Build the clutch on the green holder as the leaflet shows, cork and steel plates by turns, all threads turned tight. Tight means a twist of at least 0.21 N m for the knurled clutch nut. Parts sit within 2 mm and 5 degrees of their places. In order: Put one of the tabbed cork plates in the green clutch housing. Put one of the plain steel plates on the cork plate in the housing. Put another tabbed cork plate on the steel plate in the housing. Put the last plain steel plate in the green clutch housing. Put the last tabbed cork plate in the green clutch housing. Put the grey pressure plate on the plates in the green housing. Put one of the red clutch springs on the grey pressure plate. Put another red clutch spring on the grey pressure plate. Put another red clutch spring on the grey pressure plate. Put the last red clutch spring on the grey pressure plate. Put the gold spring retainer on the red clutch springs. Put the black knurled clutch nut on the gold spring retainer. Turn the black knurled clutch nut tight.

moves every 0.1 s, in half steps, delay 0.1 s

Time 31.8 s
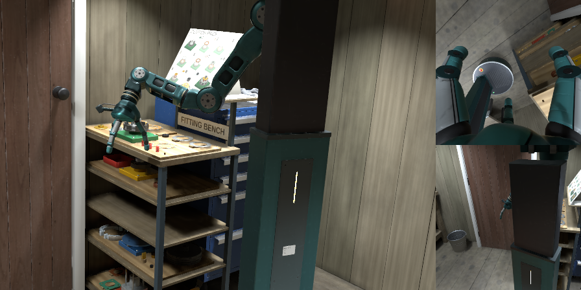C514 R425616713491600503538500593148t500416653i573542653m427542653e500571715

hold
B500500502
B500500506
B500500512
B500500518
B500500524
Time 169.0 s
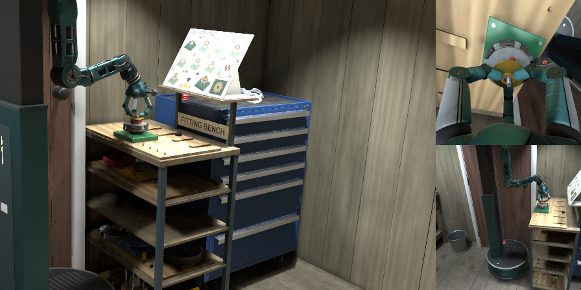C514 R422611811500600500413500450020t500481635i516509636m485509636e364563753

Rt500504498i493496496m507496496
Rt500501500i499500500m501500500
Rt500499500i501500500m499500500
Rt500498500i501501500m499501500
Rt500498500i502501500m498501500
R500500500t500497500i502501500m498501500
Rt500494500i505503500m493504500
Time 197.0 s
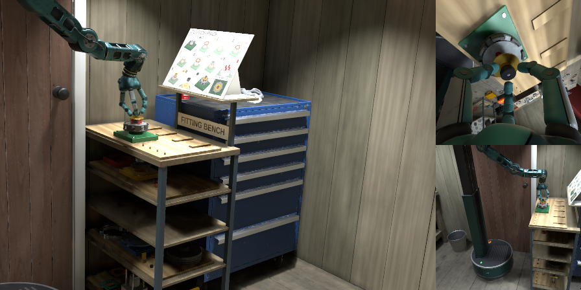C514 R422604811529596493593471477039t500472652i524514653m476514652e377530764

R499500496498376501500t500501500
R500498494500376500500
R502500496500376500500
R503500497500374500500
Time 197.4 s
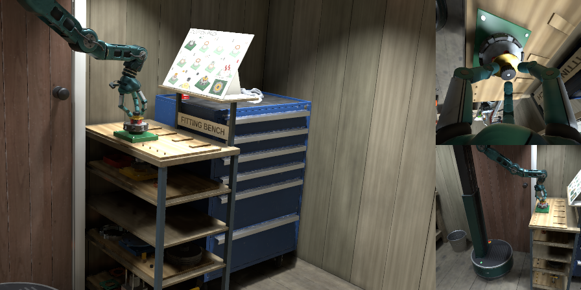C514 R422604811524595518576470557039t500472652i524514653m476514652e377531764

R504500499498374501500
R504500499499374498500
R504498502499374498500
R501500502499374498500
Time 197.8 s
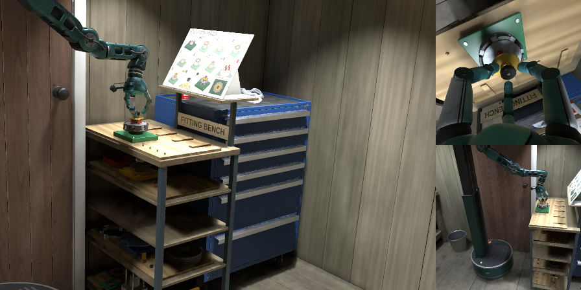C514 R423604811501595530502470595039t500473652i524514653m476514652e378530764

R503498503500374500500
R503502503500374500500
R504500505500376500500
R501500504499376498500
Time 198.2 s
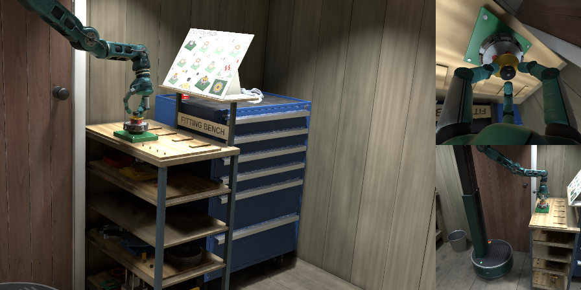C514 R423604811477595519427470561039t500473652i524514653m476514652e378529764

R501500504502374499500
R500500506502376499500
R501500504502382499500
R498500504500396500500
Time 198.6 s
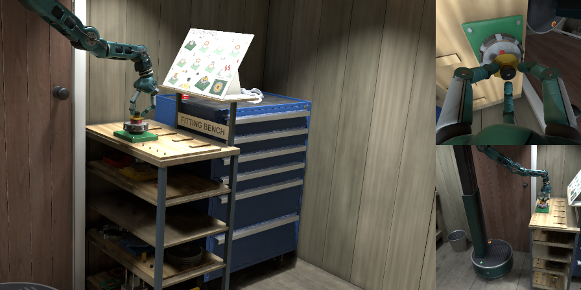C514 R422604811471596494406470482039t500473652i524514653m476514652e378528765

R501500502502434499500
hold
R500502497500496500500
R499500498
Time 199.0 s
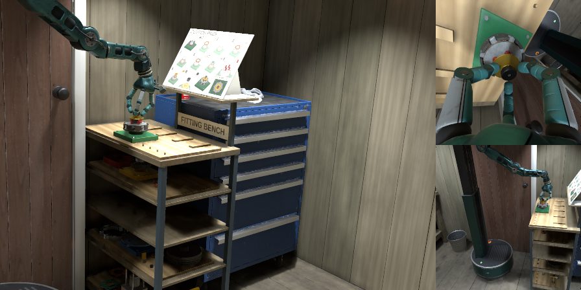C514 R423604812476596484420471447039t500473652i524514653m476514652e378529765

hold
R500500500500502500500t500502500i497498500m502499500
R500500500500508500500t500508500i493496500m507496500
R500500500500522500500t500511500i489494500m510494500
R500500497500562500500t500502500i497498499m503498499
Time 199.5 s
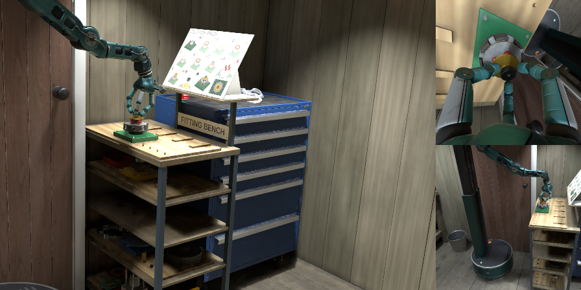C514 R423604811475596484419471449033t500475652i522513653m478513652e378528765

R500500494500600500500t500507496i489494494m510494495
R499500493500622500500t500515492i479488487m519489488
R498500494500626500500t500520489i475485483m524486484
R498498494500626500500i476486484
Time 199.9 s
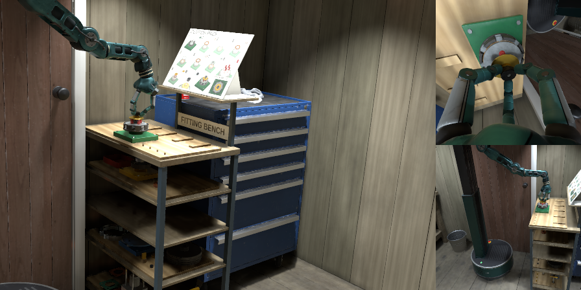C514 R423604811471596502405471504025t500479652i518510652m482510652e378529764

R496498495498626501500
R495498497498626501500t500518491m523487486
R496498498498624501500
R494498500500624500500
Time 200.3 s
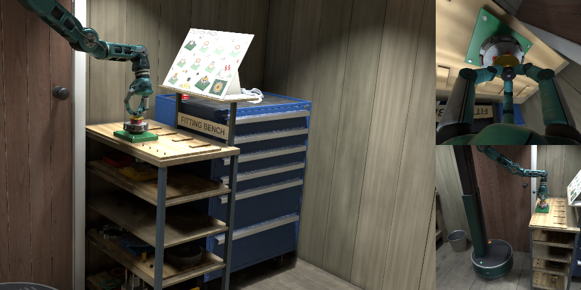C514 R422605811483596524444471577023t500480651i517510651m483510651e378530764

R494496500500624500500
R494498502500626500500
R494498502501626502500
R495496504501624502500
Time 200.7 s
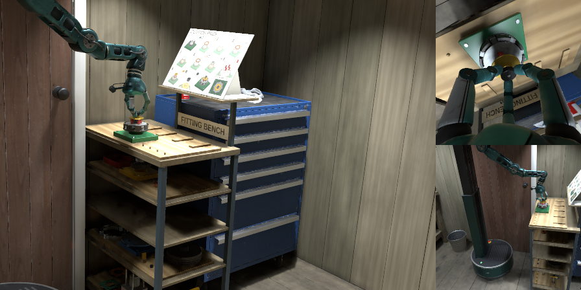C514 R422605811508596528525471592023t500480651i517510651m483510651e377530764

R497498505501624502500
R497498505500626500500
R500498506502626499500
R500498506502624499500
